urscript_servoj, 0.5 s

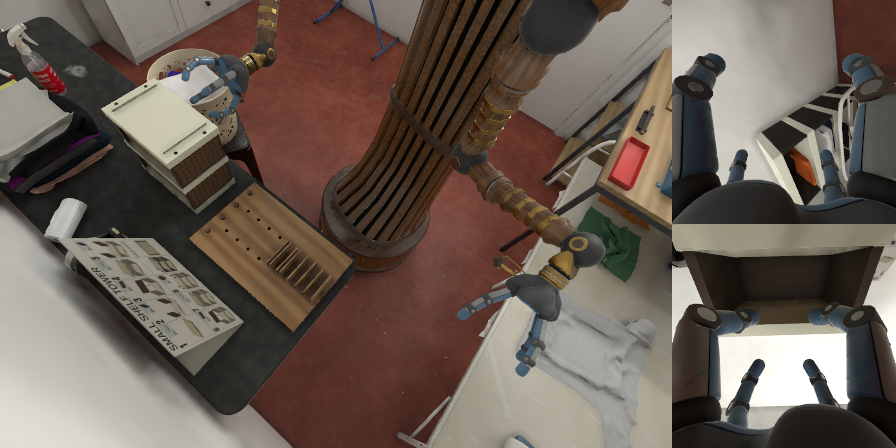R joints 89 73 -145 111 -92 -50 104, 612 -384 1019, 96 26 3, -20 66 72, 100, tips 0 -60 179, 60 0 179, 0 60 179, -60 0 179. L joints 26 -8 50 122 53 -85 -21, 380 662 1001, 81 14 -57, -40 -59 -71, 195, tips 0 110 179, 110 0 179, 0 -110 179, -110 0 179. Torso joints 479. Base. Camera 823 462 1803, -34 -29 -90, -80 60 10
servoj([1.5561, 1.2749, -2.5264, 1.9301, -1.6022, -0.8726, 1.8178]) # right
rq_move(125) # right
set_thumb([0.000, -0.060, 0.179]) # right
set_index([0.060, 0.000, 0.179]) # right
set_middle([0.000, 0.060, 0.179]) # right
set_ring([-0.060, 0.000, 0.179]) # right
servoj([0.4457, -0.1360, 0.8686, 2.1369, 0.9306, -1.4896, -0.3720]) # left
rq_move(0) # left
set_thumb([0.000, 0.110, 0.179]) # left
set_index([0.110, 0.000, 0.179]) # left
set_middle([0.000, -0.110, 0.179]) # left
set_ring([-0.110, 0.000, 0.179]) # left
set_torso([0.479])
set_base([0.000, 0.000, 0.0000])

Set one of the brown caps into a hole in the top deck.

rq_move(0) # right
set_thumb([0.000, -0.109, 0.179]) # right
set_index([0.143, 0.000, 0.159]) # right
set_middle([0.000, 0.110, 0.179]) # right
set_ring([-0.144, 0.000, 0.160]) # right
set_base([0.000, 0.000, 0.0001])
